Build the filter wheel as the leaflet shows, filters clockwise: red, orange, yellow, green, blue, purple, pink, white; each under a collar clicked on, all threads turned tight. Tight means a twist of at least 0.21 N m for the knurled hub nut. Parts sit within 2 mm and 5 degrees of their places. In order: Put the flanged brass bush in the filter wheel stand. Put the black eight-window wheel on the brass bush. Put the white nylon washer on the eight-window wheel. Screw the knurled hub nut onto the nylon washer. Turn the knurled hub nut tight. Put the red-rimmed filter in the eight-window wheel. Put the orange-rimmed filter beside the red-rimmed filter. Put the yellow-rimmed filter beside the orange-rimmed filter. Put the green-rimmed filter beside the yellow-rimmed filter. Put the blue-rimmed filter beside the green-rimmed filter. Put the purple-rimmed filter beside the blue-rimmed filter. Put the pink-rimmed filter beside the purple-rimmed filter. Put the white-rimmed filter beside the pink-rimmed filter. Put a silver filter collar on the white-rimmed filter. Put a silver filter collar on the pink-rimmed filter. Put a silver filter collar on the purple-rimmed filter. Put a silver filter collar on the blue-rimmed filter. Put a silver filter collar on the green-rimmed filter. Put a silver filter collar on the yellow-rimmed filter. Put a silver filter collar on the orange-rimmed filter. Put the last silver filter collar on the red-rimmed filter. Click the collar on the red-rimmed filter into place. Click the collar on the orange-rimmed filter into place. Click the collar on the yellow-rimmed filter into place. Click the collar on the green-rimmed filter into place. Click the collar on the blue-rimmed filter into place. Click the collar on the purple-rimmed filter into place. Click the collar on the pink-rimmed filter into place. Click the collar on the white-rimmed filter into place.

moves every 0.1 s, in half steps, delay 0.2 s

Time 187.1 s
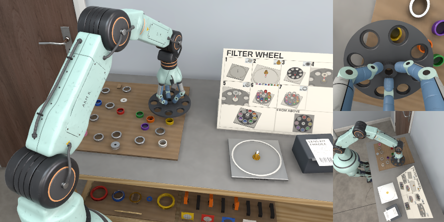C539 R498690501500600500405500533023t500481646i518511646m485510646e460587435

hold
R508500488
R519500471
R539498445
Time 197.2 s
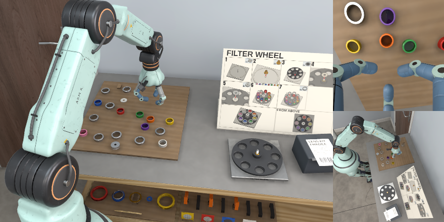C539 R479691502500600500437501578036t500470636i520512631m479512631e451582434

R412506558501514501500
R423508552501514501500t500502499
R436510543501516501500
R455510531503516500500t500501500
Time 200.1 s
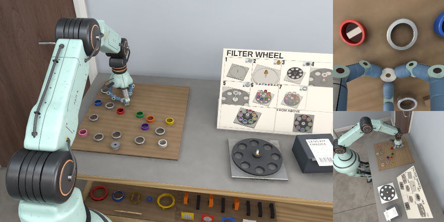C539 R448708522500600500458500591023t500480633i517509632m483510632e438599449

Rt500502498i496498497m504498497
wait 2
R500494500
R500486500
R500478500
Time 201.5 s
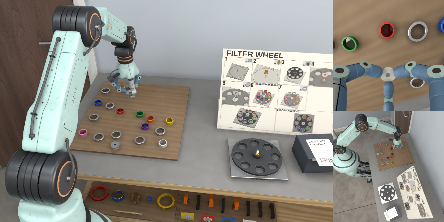C539 R459693515500600500458500591022t500480632i516509632m484510632e441588442

R587500444500498500500
R588500442
R588502442
R586500442
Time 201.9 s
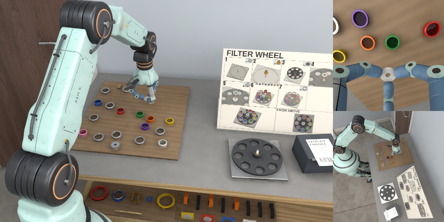C539 R478692502500600501457500590022t500480632i516509632m484510632e449582435

R587500444
R587500444
R586500442
R584500444
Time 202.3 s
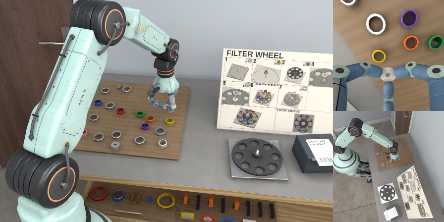C539 R497692489500600501457499590022t500480632i516509632m484510632e458580429

R587500444
R587500444
R587500444
R587500444500500500500
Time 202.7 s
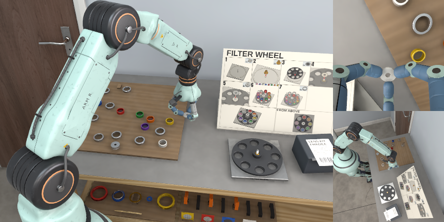C539 R516692477500600500457500590022t500480632i516509632m484510632e466580424

R587500441
R586500442
R587500444
R585502445
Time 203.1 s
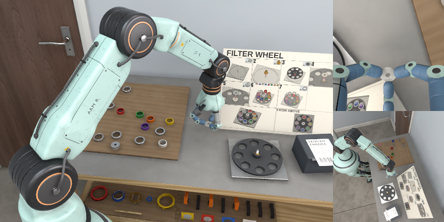C539 R535692463499600500457499590022t500480632i516509632m484510632e476582419

R587500444
R588502442
R585508445499498499500
R575512452
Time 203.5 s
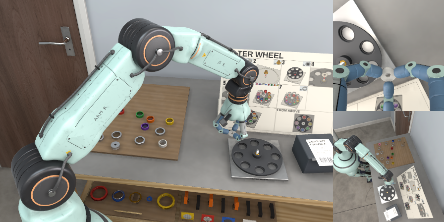C539 R554692451499600500457499590022t500480632i516509632m484510632e486587414

R561514460
R544512470i497498499m503497499
R529510481
R514506492
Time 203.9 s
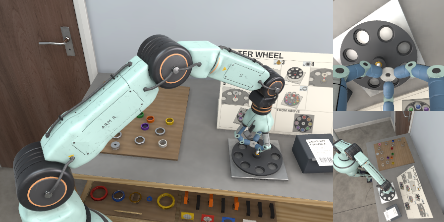C539 R569695440499600500456500590022t500480632i516509632m484510632e496595409

hold
hold
R500500500
hold
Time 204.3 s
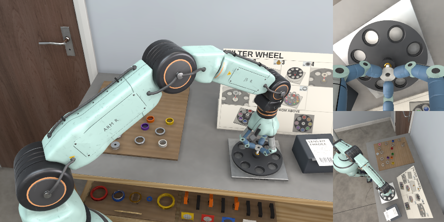C539 R572696439500600500456500590022t500480632i516509632m484509633e499598408

R499504499
R499508499
R499510499
R500512500
R500512500
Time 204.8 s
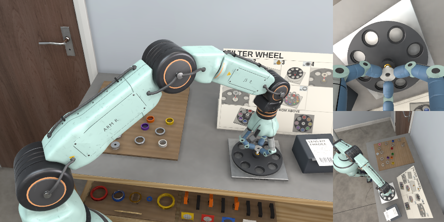C539 R572697439500600500456500590022t500480632i516509632m484509633e499598408

R500510500
R500510500
R500512500
R500512500
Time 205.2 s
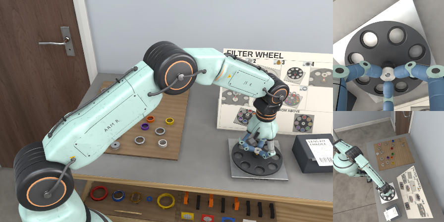C539 R572699438500600500456500590022t500480632i516509632m484509633e499599408

R500510500
R500508500
hold
R500500500
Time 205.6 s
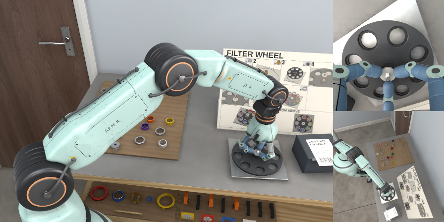C539 R572702439500600500456500590022t500480632i516509632m484509633e500600408

hold
hold
hold
Ri498498499m503498497
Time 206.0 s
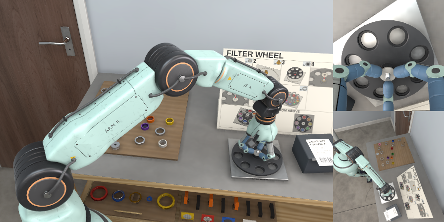C539 R572702439500600500456500590022t500480632i516509632m484509633e500600408

hold
Rt500502499i499499499m502498498
Rt500501500i499500500m500499500
Rt500498500i501501500m498501501
Rt500496500i503502500m497502501
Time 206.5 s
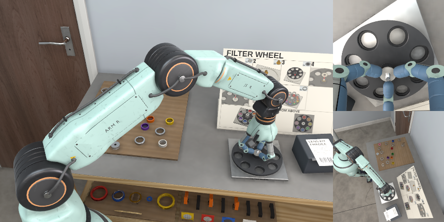C539 R572702439500600500456500590022t500480632i516509632m484509632e500600408

Rt500493500i507504500m493504500
Rt500496500
hold
hold
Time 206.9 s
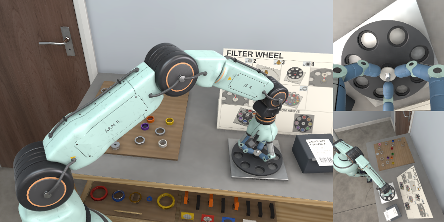C539 R572702439500600500456500590029t500476632i519510632m481511633e500600408

R500496500
R500484500
R500470500
R500456500
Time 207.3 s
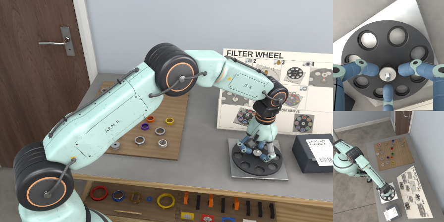C539 R572701439500600500456500590036t500474632i523513632m477513632e500600408

R500454500
R500472500
R500492500
hold
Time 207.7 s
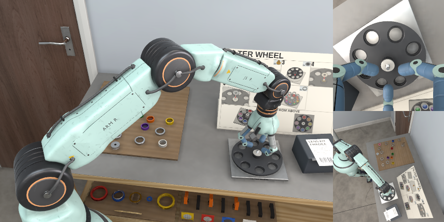C539 R572693439500600500456500590037t500474632i523513632m477513632e498596407

hold
Rt500499501i501501501m500501501
Rt500491508i508505508m492505508
Rt500475514i524514515m476514515
Rt500457514i538522514m462522514
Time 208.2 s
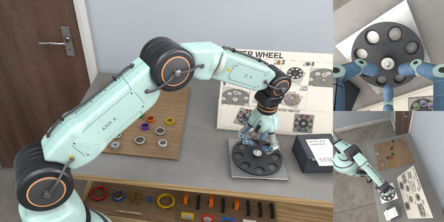C539 R572692439500600500456500590038t500473633i523513633m476513633e498596407

Rt500458507i536521507m465520507
Rt500471500m477513500
Rt500485498i513508498m487508498
hold
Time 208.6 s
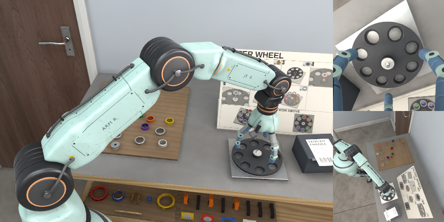C539 R572692439500600500456500590127t500428649i562536649m438535649e498596407

Ri504502499
Rt500501500i499499499m501499499
R480500502500498500500t500515500i490494500m510494500
R450500505500496500500t500513500
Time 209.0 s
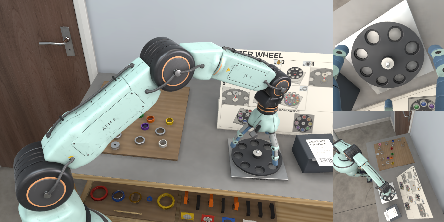C539 R572692439500600500456500590142t500418647i571541647m429541647e498596407

R422498507500496500500t500510499i491495499m510494499
R403496511500496500500t500505499i491495499m509495499
R396498512500496500500t500504500i491495500m510494500
R393498512501494501500t500505500i490494500m511494500
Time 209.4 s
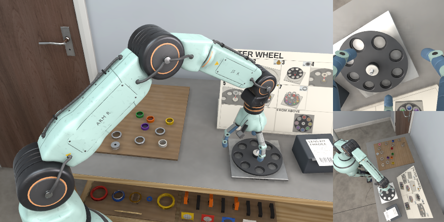C539 R559692440500600500454500589120t500432647i559534647m441534647e492588408

R392498510500494503500t500506500i489494500m511494500
R395498510499494501500t500508500i490494500m511494500
R393498512t500508500i490494500m511494500
R393498512500496503500t500508500i490494500m510494500
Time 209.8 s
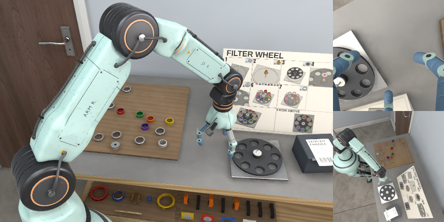C539 R536692443500600500450500587096t500439647i547527647m454527646e478576409

R395498510500494503500t500508500i490494500m510494500
R395498510499494501500t500509500i490494500m510494500
R393498512499494501500t500511500i489494500m510494500
R395498510t500512500i491495500m504497500
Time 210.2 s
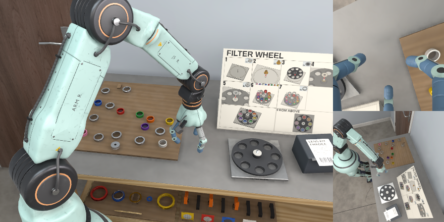C539 R513691446501600500447500585072t500449647i536520647m466520647e465568409

R395500510501496501500t500512500i495497500m504497500
R395500510501494501500t500512500i497498500m503498500
R396498512500494503500t500502499i496498499m504498499
R395498513500496503500t500501500i499500500m501500500
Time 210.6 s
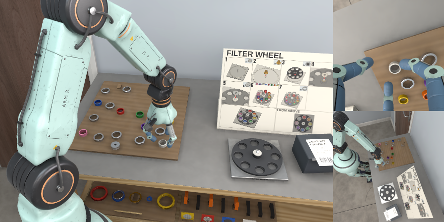C539 R490691448501600500444500583049t500464647i526515647m473515647e452562408

R395500510499496501500t500502500i498499500m502499500
R396500512500494500500t500507499i495497498m505497498
R405504512501494501500t500501500i501500500m500500501
R420508508500494503500t500502500
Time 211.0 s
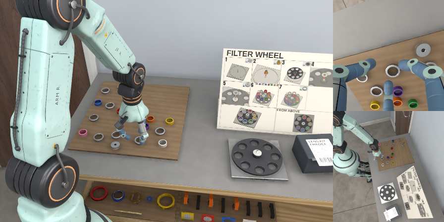C539 R467691451501600500441501581043t500468646i524514646m475514646e442559406

R440508506500496503500m497502501
R459506506500496503500
R479504503
R491502503
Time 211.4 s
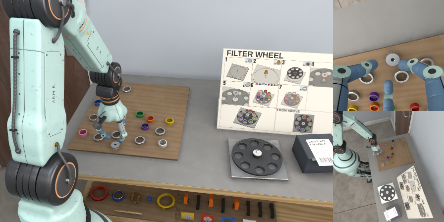C539 R451692453501600500438500578041t500471646i525514646m475514647e436558406

hold
R500500500500498500500
hold
hold
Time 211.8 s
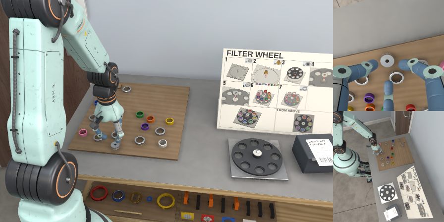C539 R449693453500600500437500578042t500471646i525514646m475515647e435558406

R501520499
R503546497
R503552500
R500542500
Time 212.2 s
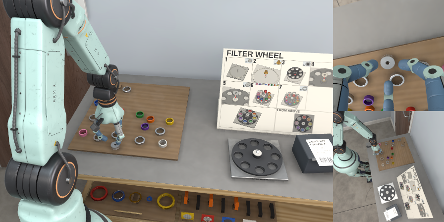C539 R449696453500600500437500577042t500471646i525514646m475515647e435559408

R499524499
hold
R500502500
hold
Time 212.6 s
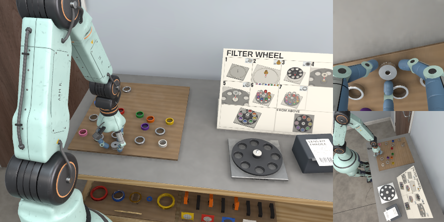C539 R449704453500600500437500577042t500471646i525514646m475515647e437563415

Rt500502500i498499500m502499500
Rt500504500i496498500m504498500
Rt500504500
Rt500504500i496498500m504497500
Rt500504500i496498500m504497500
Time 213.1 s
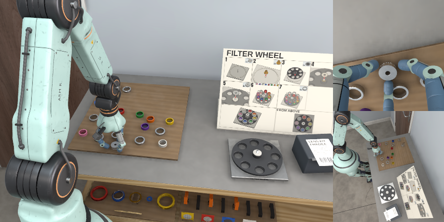C539 R449704453500600500437500577039t500473646i524513646m476514647e437563416

Rt500504500i496498500m504497500
Rt500504500i496498500m504498500
Rt500502499i496498498m504498498
Rt500507497i490494495m510494495
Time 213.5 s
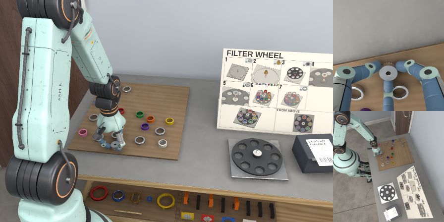C539 R449704453500600500437500577029t500477647i520511647m480511647e437563416

Rt500512494i485491491m516491491
Ri484491492
Ri485491492
hold
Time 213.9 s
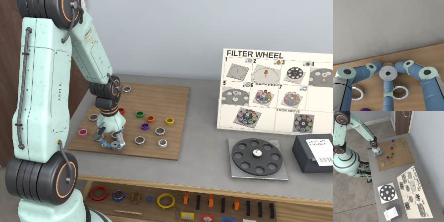C539 R449704453500600500437500577026t500478646i518511646m482510646e437563416

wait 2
R500494500
R500486500
R503470500
R506452500
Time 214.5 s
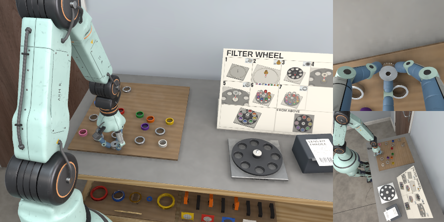C539 R449703453500600500437500577026t500478646i518511646m482510646e437563415

R530448497500496500500
R563454491500488500500
R588472489500484500500
R598490491500482500500
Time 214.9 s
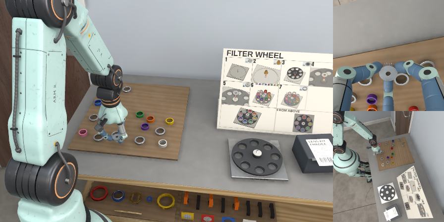C539 R454693452500600500435500576026t500478646i518511646m482510646e436559408

R601500491500482500500
R604500491499482499500
R604500488499484499500
R602500490499484499500
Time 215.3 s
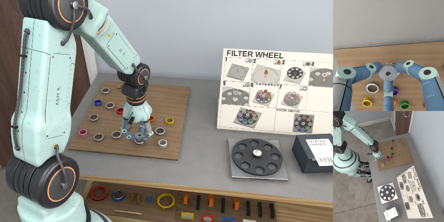C539 R475690450499600501425499566026t500478646i518511646m482510646e443559406

R602502490500482497500
R604502491500482497500
R602502490500482500500
R602502490500484500500
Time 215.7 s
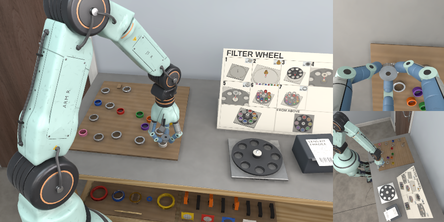C539 R498690447500600500417499556026t500478646i518511646m482510646e453562407

R602500490500484497500
R602500490500482497500
R602500490500482497500
R602500490500484497500t500512495i486490493
